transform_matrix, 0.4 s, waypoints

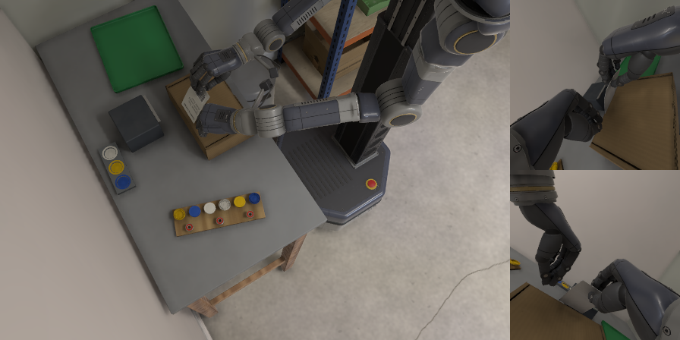R 452 -171 967, 71 -2 -71, 71 0 71, 0, tips 15 41 123, 20 52 125, 4 53 124, -12 52 120, -28 51 110. L 472 -85 934, 14 -29 -95, -65 69 -31, 0, tips 15 -41 124, 21 -51 125, 4 -49 125, -12 -51 122, -27 -53 110. Base. Camera 657 458 2026, -18 -31 -93, -85 53 -1
right matrix: 0.015 0.708 0.706 0.452 1.000 0.004 -0.025 -0.171 -0.020 0.706 -0.708 0.967; gripper: 0.000; thumb: 0.015 0.041 0.123; index: 0.020 0.052 0.125; middle: 0.004 0.053 0.124; ring: -0.012 0.052 0.120; little: -0.028 0.051 0.110
left matrix: -0.744 -0.653 0.143 0.472 -0.663 0.691 -0.289 -0.085 0.090 -0.309 -0.947 0.934; gripper: 0.000; thumb: 0.015 -0.041 0.124; index: 0.021 -0.051 0.125; middle: 0.004 -0.049 0.125; ring: -0.012 -0.051 0.122; little: -0.027 -0.053 0.110
base: 0.000 0.000 0.000

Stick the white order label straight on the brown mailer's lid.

right matrix: 0.014 0.708 0.706 0.433 1.000 0.004 -0.024 -0.170 -0.019 0.706 -0.708 0.950; thumb: 0.016 0.047 0.121; index: 0.020 0.045 0.122; middle: 0.004 0.050 0.122
left matrix: -0.744 -0.653 0.143 0.470 -0.663 0.691 -0.288 -0.094 0.090 -0.309 -0.947 0.933; thumb: 0.016 -0.044 0.123; index: 0.020 -0.048 0.124
